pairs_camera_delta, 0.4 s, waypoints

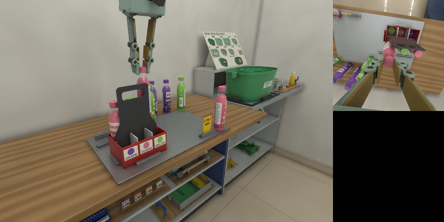R -90 -157 616, -9 86 49, -79 24 -57, 29. Camera 383, -3 -94 -35

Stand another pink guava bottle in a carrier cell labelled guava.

position x=+4 y=+37 z=+7 grip=-5
